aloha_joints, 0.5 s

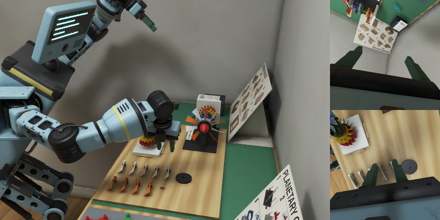R joints 125 55 -69 73 -81 96 -47, 619 -387 908, 14 32 -94, 92 -40 0, 38. L joints 166 5 -72 56 -104 102 -131, 603 48 1267, 71 0 -71, 0 100 0, 110. Torso joints 261. Base. Camera 493 -1432 1503, 11 91 -39, 99 -11 2
[2.898, 0.096, -1.258, 0.983, -1.815, 1.775, -2.291, 1.00, 2.186, 0.958, -1.207, 1.266, -1.412, 1.668, -0.812, 0.35, 0.261, 0.000, 0.000, 0.000]

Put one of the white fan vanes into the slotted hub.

[2.895, 0.097, -1.259, 0.987, -1.815, 1.774, -2.289, 1.00, 2.134, 0.949, -1.253, 1.170, -1.399, 1.620, -1.013, 0.35, 0.261, 0.000, 0.000, 0.000]
